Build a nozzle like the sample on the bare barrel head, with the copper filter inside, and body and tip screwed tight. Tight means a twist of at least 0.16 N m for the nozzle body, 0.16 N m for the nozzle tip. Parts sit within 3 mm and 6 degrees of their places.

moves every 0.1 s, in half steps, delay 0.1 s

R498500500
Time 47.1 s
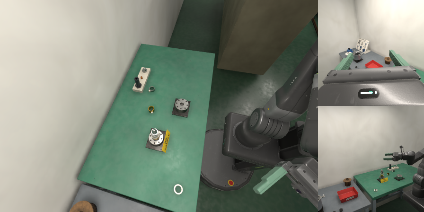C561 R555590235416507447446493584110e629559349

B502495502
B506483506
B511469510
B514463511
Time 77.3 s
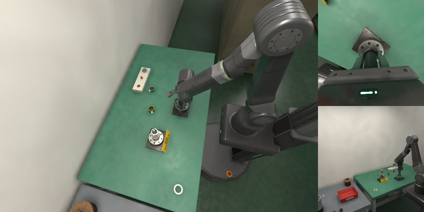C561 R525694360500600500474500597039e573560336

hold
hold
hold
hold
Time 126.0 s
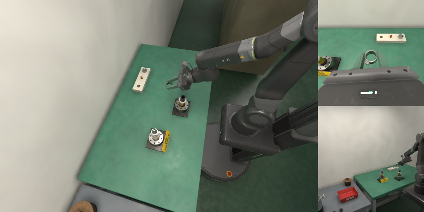C561 R509663370418557504501496600037e603552337

R579500440500438502500
R561518453494456499500
R539532469491472495500
R518534487493486495500
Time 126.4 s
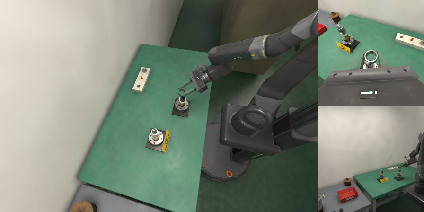C561 R523666359422556474467498594037e604552339

R504526497
R500514500
hold
hold
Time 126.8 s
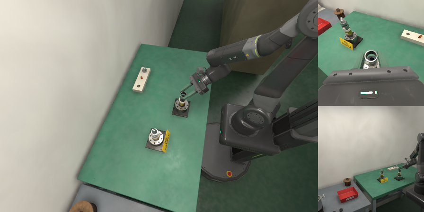C561 R524669359423557472465500594037e600553342

R500500500
hold
hold
R500500500
hold
R498502500
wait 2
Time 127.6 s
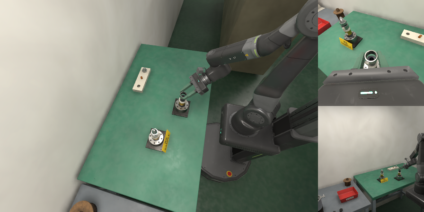C561 R523670359423557472465500594037e600553343

hold
R500506500500500498500
R502512500500498498500
R502516500500498498500
R500516500
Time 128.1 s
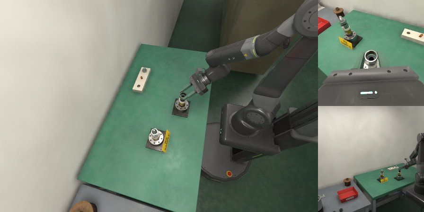C561 R523672359424558471465500594037e598554345

R500522498
R500528498
R500526500
R500518500
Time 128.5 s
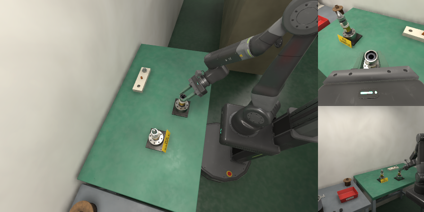C561 R523677359424558471465501594037e593556350

R500510498
hold
hold
R500502498500500500515
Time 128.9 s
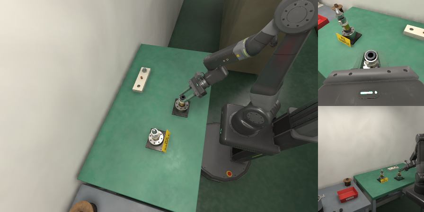C561 R523678359424558471465500594037e591556351

hold
hold
hold
hold
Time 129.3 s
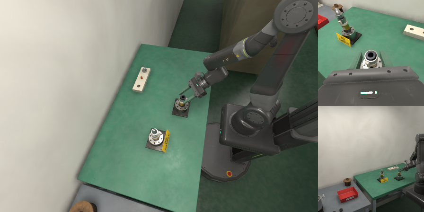C561 R523679359424558471465500594052e591556352

hold
hold
hold
R502498498
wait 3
R500488500
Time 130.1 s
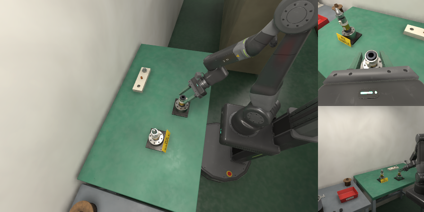C561 R523678359424558471465500594052e591556351

R498474502502500500481
R490460510505500503500
R473454523507502507500
R451464545507506507500
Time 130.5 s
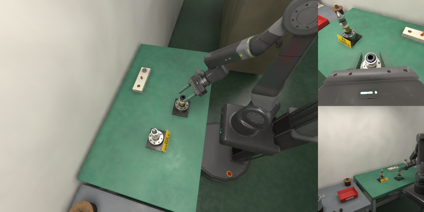C561 R522672361423557472465498594036e597554345

R432478562505510505500
R419492573503510504500
R417498575500512502500
R418504577500512502500
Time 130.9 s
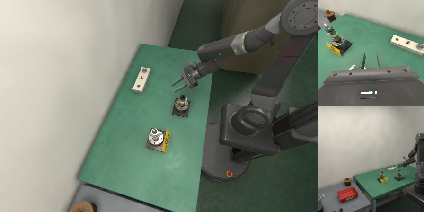C561 R507668374419555479471494595033e589557351

R419506575500514502500
R419510575500514502500
R419510575501514504500
R419514575499514504500
